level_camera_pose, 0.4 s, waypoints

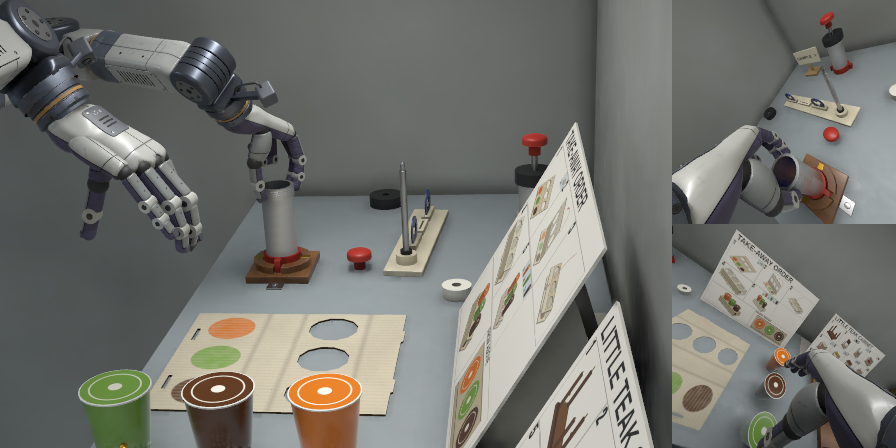R -226 364 999, 0 100 0, 96 0 -28, 96, tips 15 -12 123, 21 106 124, 4 106 125, -13 107 122, -28 104 102. L -120 479 1471, 0 100 0, -65 0 -76, 48, tips 15 -15 125, 24 -77 125, 7 -79 125, -10 -40 66, -21 -39 59. Base. Camera 614, -2 35 94, 100 7 0
R443591500500600500596500472096t500500500i500500500m500500500r500500500l500500500 L470620618500600500435500424048t500500500i500500500m500500500r500500500l500500500 B500500500

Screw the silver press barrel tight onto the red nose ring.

L470620618500600500434500425031t500489498i499506499m500507499r500500497l500500497
